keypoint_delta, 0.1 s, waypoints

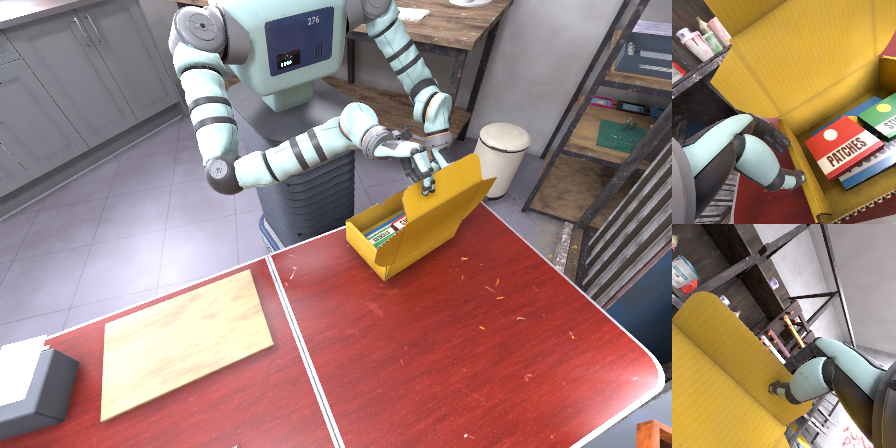R 145 385 419, 43 62 -66, 34 -79 -51, 0, tips 13 31 104, 18 42 105, 3 43 104. L 223 554 582, -22 96 -15, -64 -3 77, 35, tips 13 -16 104, 18 -63 105, 3 -63 106. Base. Camera 636, -3 75 66, 100 5 0

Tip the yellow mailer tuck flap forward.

R483543525522441467517436476t504528486i498482491m502494496 L500507499498499508503501501t499500500i500498500 B500500500
